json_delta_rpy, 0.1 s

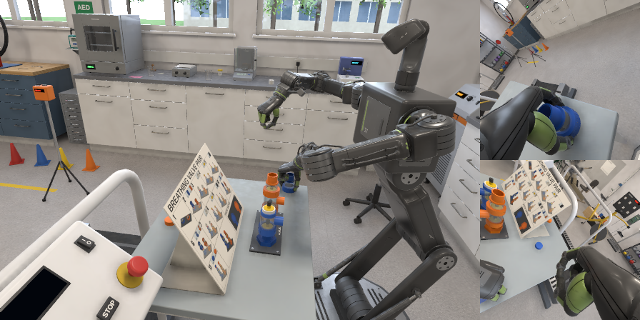R 422 -259 249, 1 -1 -100, 90 43 1, 0, tips 17 41 103, 23 51 105, 7 45 60, -10 44 55, -23 43 50. L 329 -172 22, 0 1 -100, -60 80 1, 50, tips 15 -13 124, 24 -78 126, 7 -77 125, -10 -41 60, -21 -40 54. Base. Camera 648 983 692, -8 -90 -43, -100 8 3

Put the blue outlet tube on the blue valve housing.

{"right": {"middle": {"middle_x": 0.0, "middle_y": -0.7, "middle_z": 3.4}, "ring": {"ring_x": 0.1, "ring_y": -1.2, "ring_z": 1.8}, "little": {"little_x": 0.6, "little_y": -1.1, "little_z": 2.2}}, "left": {"position": {"x": -0.2, "y": 0.2, "z": 9.4}, "grip": 0.37, "ring": {"ring_x": 0.1, "ring_y": -0.5, "ring_z": -1.2}, "little": {"little_x": -0.4, "little_y": 0.1, "little_z": -1.1}}}
